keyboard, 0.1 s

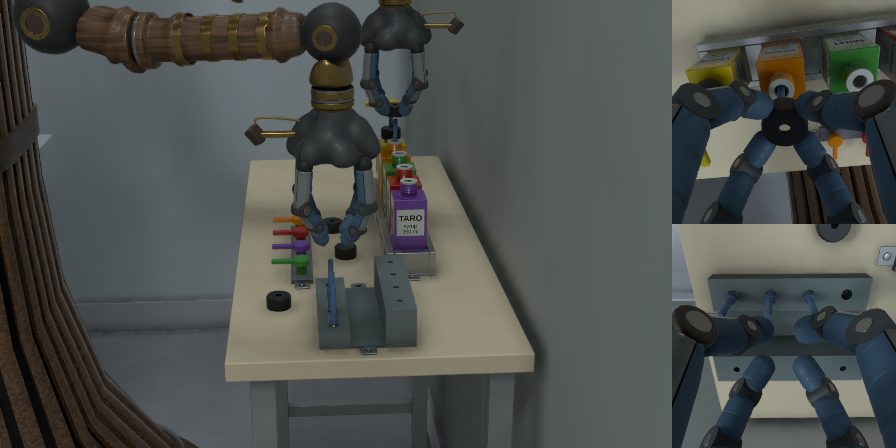R -10 511 1403, 0 100 1, 68 0 73, 30, tips 0 -25 179, 25 0 179, 0 25 179, -25 0 179. L 101 435 1862, 0 100 1, 64 1 -77, 30, tips 0 26 178, 25 0 179, -1 -24 179, -25 1 178. Base. Camera 656, 0 34 94, 100 1 0

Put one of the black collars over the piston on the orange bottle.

R> a1 f5 s5 L> x15
